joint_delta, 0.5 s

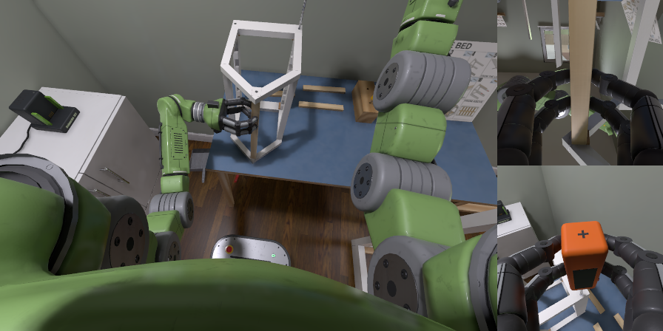R joints 6 66 36 27 91 -109 78, 759 -66 541, 45 78 -44, 87 -49 2, 34, tips 19 -23 144, 18 28 146, -18 29 146, -18 -22 143. L joints 13 -4 38 74 141 -130 -116, 480 42 255, -1 -100 0, 100 -1 1, 14, tips 20 15 145, 18 -15 145, -18 -15 145, -18 16 145. Torso joints 661. Base. Camera 92 9 727, 44 6 -90, 13 -99 0

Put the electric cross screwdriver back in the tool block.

R497507500517492485540486t500536481i500445463m500445464r500548469 L502485506515506495510488t500501500i500500501m500500501r500500501 B500500500
